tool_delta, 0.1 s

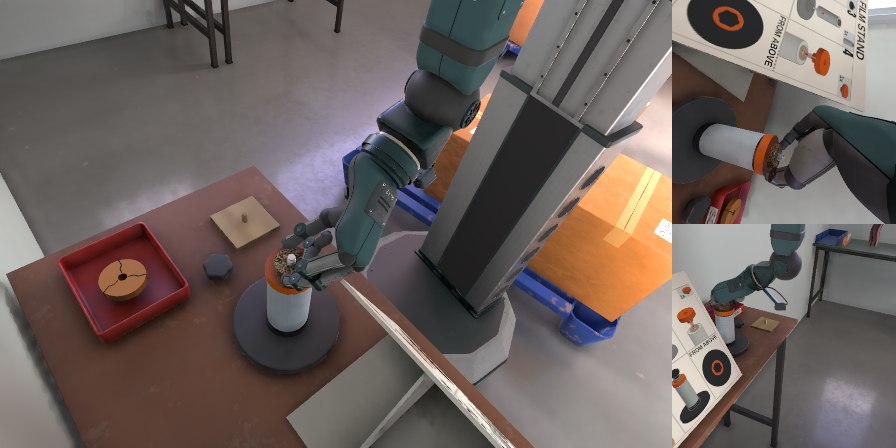R -1 380 264, -74 67 -3, 2 -2 -100, 21, tips 13 20 125, 15 68 126, 7 44 67. Camera 1329, 9 76 65, 99 -12 0

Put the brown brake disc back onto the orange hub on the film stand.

R491499493500500500510t501491500i500510500m500500501
